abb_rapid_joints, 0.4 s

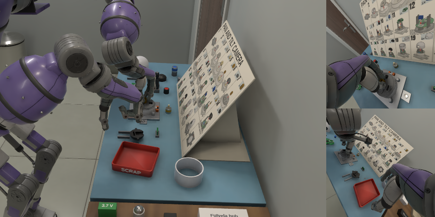R joints 73 49 -19 108 68 -88 -2, 536 -246 153, 0 0 -100, 82 57 -1, 46, tips 15 5 124, 15 88 125, 7 44 74, -10 40 66. L joints 128 6 -113 88 75 -99 145, 531 29 55, 0 0 -100, -45 -89 -1, 7, tips 16 -36 124, 24 -58 125, 6 -59 125, -10 -40 64. Torso joints 349. Base. Camera 721 -887 633, -11 83 -55, 98 17 6
T_ROB_R: MoveAbsJ [73.4,49.4,-18.9,108.0,68.1,-88.2,-2.2], vmax, fine, tool0;
T_ROB_R: g_MoveTo 46.1;
T_ROB_R: Set_thumb [14.6,4.9,124.3];
T_ROB_R: Set_index [15.1,88.4,125.4];
T_ROB_R: Set_middle [6.5,43.6,74.1];
T_ROB_R: Set_ring [-9.9,40.4,65.7];
T_ROB_L: MoveAbsJ [127.7,6.3,-112.6,88.2,75.0,-98.8,145.2], vmax, fine, tool0;
T_ROB_L: g_MoveTo 6.7;
T_ROB_L: Set_thumb [15.7,-36.5,124.1];
T_ROB_L: Set_index [23.5,-57.7,125.0];
T_ROB_L: Set_middle [5.9,-58.6,124.8];
T_ROB_L: Set_ring [-9.8,-40.3,64.5];
Set_torso [349.2];
Set_base [0.0,0.0,0.0];

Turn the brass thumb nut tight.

T_ROB_R: MoveAbsJ [73.2,49.5,-19.2,107.9,68.1,-87.8,-2.3], vmax, fine, tool0;
T_ROB_R: Set_thumb [14.5,5.0,124.3];
T_ROB_R: Set_index [15.1,88.8,125.4];
T_ROB_R: Set_middle [6.5,43.6,73.6];
T_ROB_R: Set_ring [-9.9,40.4,65.8];
T_ROB_L: MoveAbsJ [133.4,19.8,-119.3,109.4,54.0,-74.1,114.1], vmax, fine, tool0;
T_ROB_L: g_MoveTo 0.0;
T_ROB_L: Set_thumb [16.5,-50.6,119.4];
T_ROB_L: Set_index [22.7,-52.9,123.2];
T_ROB_L: Set_middle [5.9,-53.2,122.5];
T_ROB_L: Set_ring [-9.8,-40.3,60.3];
Set_torso [351.4];
